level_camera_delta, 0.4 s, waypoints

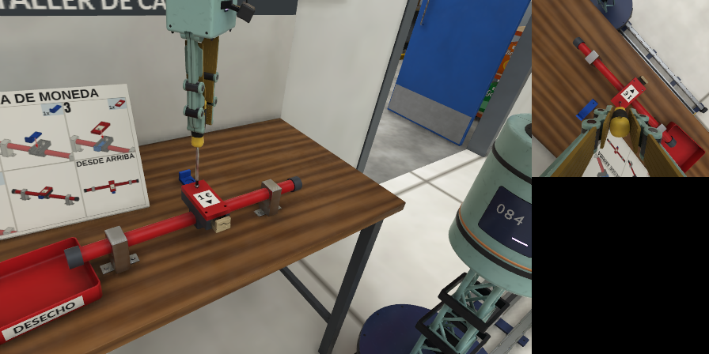R -92 312 664, 0 100 -1, -26 -1 -97, 32. Base. Camera 1420, 7 55 83, 99 -12 0

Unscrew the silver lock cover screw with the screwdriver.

R500503504501421500468
